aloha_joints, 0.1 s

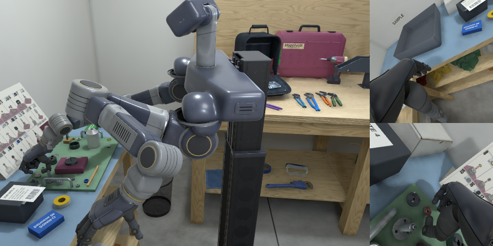R joints 20 68 -77 65 37 -64 42, 664 -101 24, 2 -7 -100, 100 9 2, 16, tips 17 25 107, 17 69 107, 6 44 74, -10 40 66, -21 39 60. L joints -1 110 84 125 -79 -104 -122, 296 407 183, 0 0 -100, -100 0 0, 96, tips 15 12 123, 21 -106 124, 4 -106 125, -13 -107 122, -28 -104 102. Torso joints 560. Base. Camera 180 924 699, -8 -90 -42, -100 9 1
[-0.015, 1.921, 1.460, 2.184, -1.380, -1.820, -2.131, 1.00, 0.015, 0.012, 0.123, 0.021, -0.106, 0.124, 0.004, -0.106, 0.125, -0.013, -0.107, 0.122, -0.028, -0.104, 0.102, 0.356, 1.191, -1.352, 1.134, 0.654, -1.117, 0.728, 0.17, 0.017, 0.025, 0.107, 0.017, 0.069, 0.107, 0.006, 0.044, 0.074, -0.010, 0.040, 0.066, -0.021, 0.039, 0.060, 0.560, 0.000, 0.000, 0.000]

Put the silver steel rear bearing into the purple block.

[-0.014, 1.921, 1.460, 2.183, -1.380, -1.820, -2.131, 1.00, 0.015, 0.012, 0.123, 0.021, -0.106, 0.124, 0.004, -0.106, 0.125, -0.013, -0.107, 0.122, -0.028, -0.104, 0.102, 0.353, 1.172, -1.358, 1.121, 0.637, -1.096, 0.731, 0.17, 0.017, 0.025, 0.107, 0.017, 0.069, 0.108, 0.006, 0.044, 0.073, -0.010, 0.040, 0.066, -0.021, 0.039, 0.060, 0.560, 0.000, 0.000, 0.000]
